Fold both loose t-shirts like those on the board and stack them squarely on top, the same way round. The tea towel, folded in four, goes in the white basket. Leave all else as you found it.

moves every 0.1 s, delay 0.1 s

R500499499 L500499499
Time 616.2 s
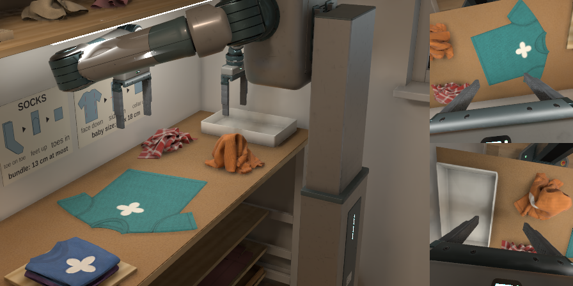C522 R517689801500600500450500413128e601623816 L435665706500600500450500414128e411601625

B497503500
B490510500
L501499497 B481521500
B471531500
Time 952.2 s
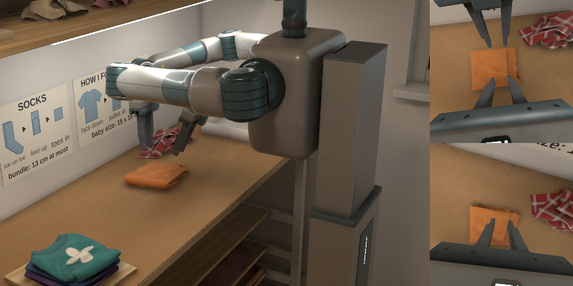C522 R439701736503600493538506592040e510621778 L465701725462592510537505593039e432621657

R488502466512499495500 L489502466511502495503
R488504465512499496500 L488504465511502495500
R488505465511499496505 L488505465510503496503e472509447
R488505466510500496500 L488507466509502496500e475507448
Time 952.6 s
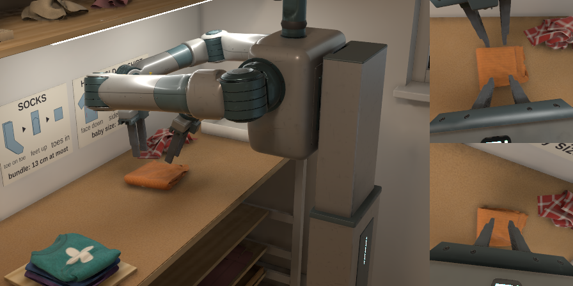C522 R435702725509599507537490592045e496620766 L461702714468592524539490591045e421624640

R489506468509500496500 L489507468509502496500
R490506470508500497500 L490507471508501497500
R492506475507500498500 L492506474506501497500
R495504483 L495504482504501499500
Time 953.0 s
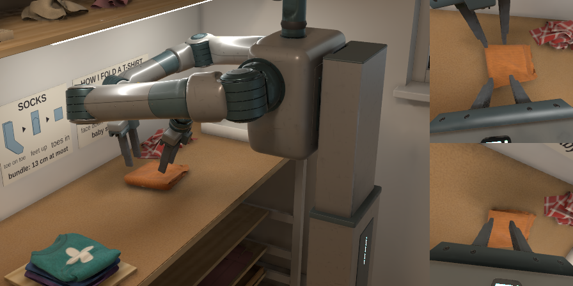C522 R430705714514598517536479591045e486621752 L457705703472590534541479589045e415627623

R498502492502500500503
R500500498501500500500
hold
hold
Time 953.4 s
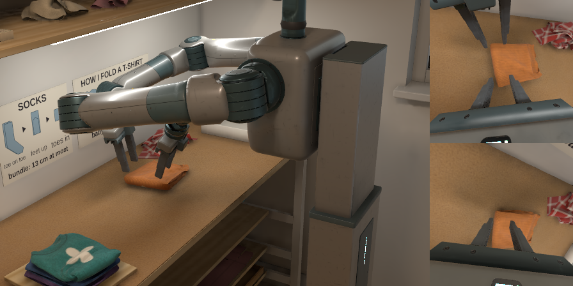C522 R429706711514597520536476590048e484621749 L456706700473589537541476588045e414628620

hold
hold
hold
R502499501
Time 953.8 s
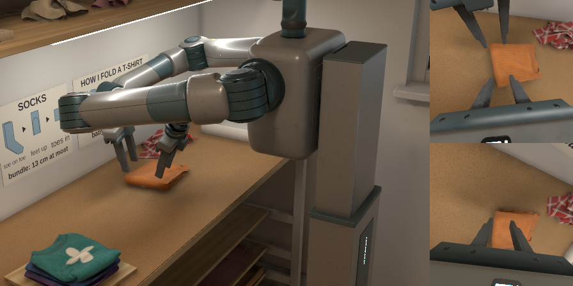C522 R429706711514597520536476590048e484621749 L456706700473589536541476588045e414628620

R502499502 L501499502
hold
hold
hold
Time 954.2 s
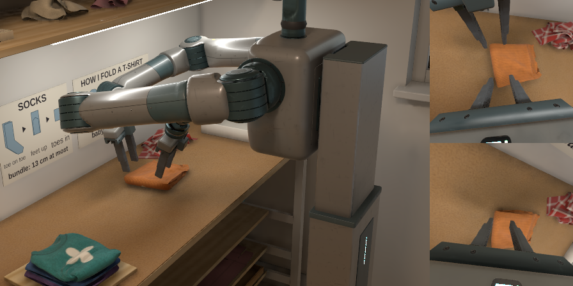C522 R429706712514597520536476590048e485621750 L456706701473589536541476588045e414628620

hold
R500507503 L505506501
R498515506500499500500 L508513502
R498524507 L510522502e505517506
R498528506 L508526501500499500500e505518504
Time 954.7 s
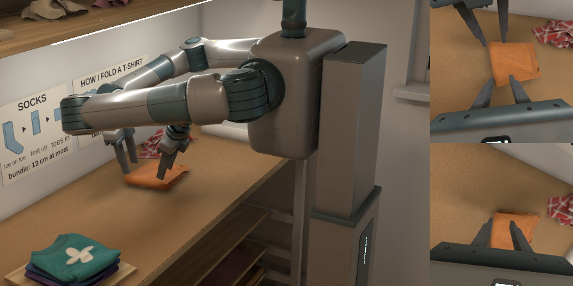C522 R429710713514597520536476590048e485624749 L458710701473589536541476588045e415631621

R500528503 L505527500
R500524501 L503524500
R501516500 L502517500
L501508500
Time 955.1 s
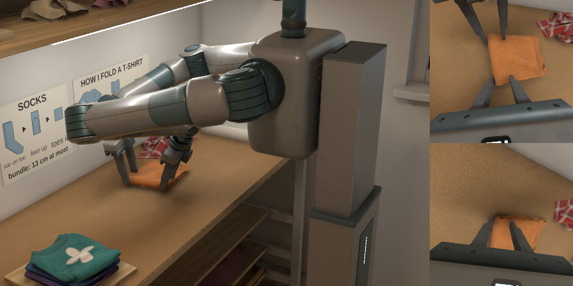C522 R428719714514597520535476590048e485629748 L459718701473589536540477589045e417637622

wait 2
R502499500
hold
R502501500 L501500500
R501502500 L500502501
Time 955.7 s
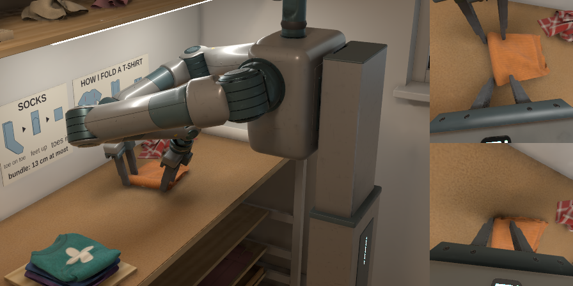C522 R428719714514597520535476590048e485629748 L459719701473589536540476588045e417638622

R502503500 L500503501
R502503501 L500503502
R502503501 L500503501
R502503501 L500503501
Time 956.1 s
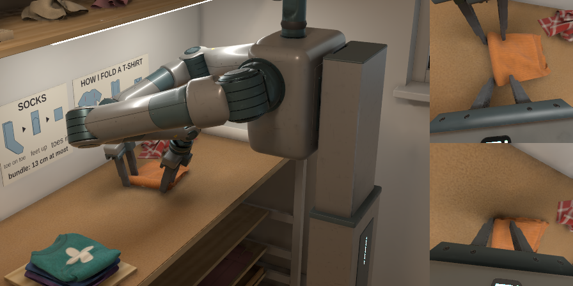C522 R429721714514597521535476590048e485630748 L459720702473589536540476588045e417638622

R501503500 L500503501
R501503500 L500503501
hold
R501503500500500500496 L499503501500500500497
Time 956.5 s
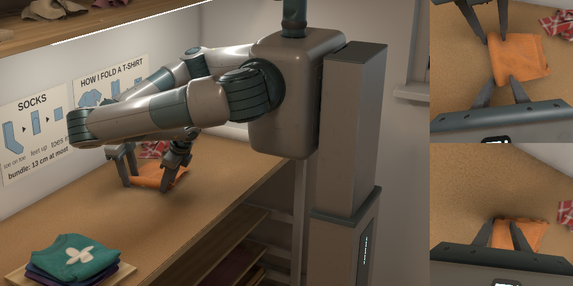C522 R429721714514597521536476590047e485630748 L459720702473589536540477588046e417639622

hold
hold
L500502502
R502502501500500500495 L500502502501500500497
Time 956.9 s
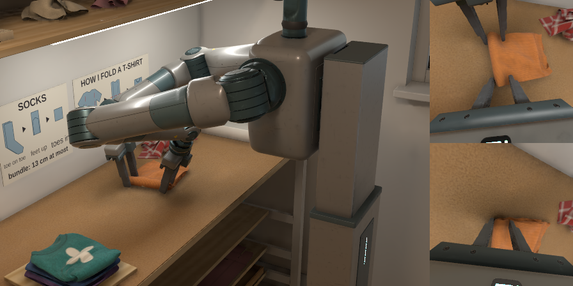C522 R429721714514597520536476590043e485631748 L458721702473589535540477589043e417639622

hold
hold
hold
R501502501500500499496 L500501501501501500495
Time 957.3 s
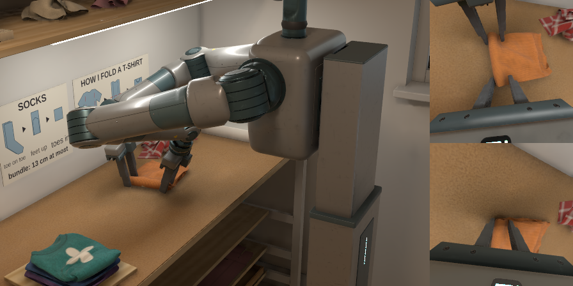C522 R429721714513597520536476590038e486631748 L458721702473589535540477589040e418639622

hold
L500502501
hold
R501502501501500500496 L500502501500500500495
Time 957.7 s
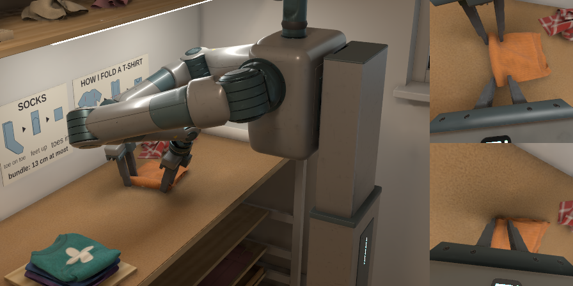C522 R429722714514597520535477591035e486631748 L458721702473589536541477588035e417639622

hold
hold
hold
R501502500500500500496 L500502501501500500496
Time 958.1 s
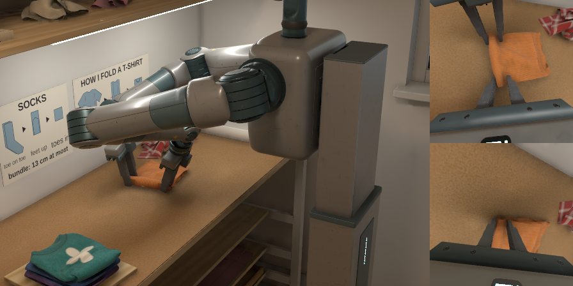C522 R429722714514597520535476590031e485631748 L458721702473589536541477588031e417639622

hold
hold
L500503501
R501502500500500500496 L500503501500500500496
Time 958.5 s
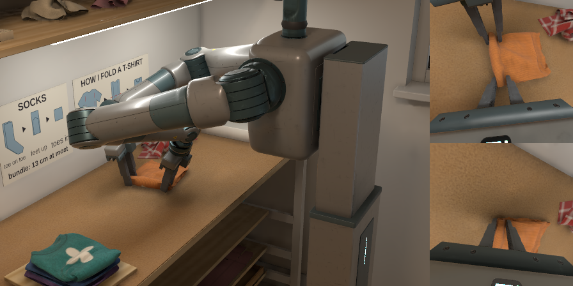C522 R429722714514597520535476590027e485631748 L458721703473589536541476588027e417639622

hold
R501502500500500500495 L500502500500500500495
hold
R501501500
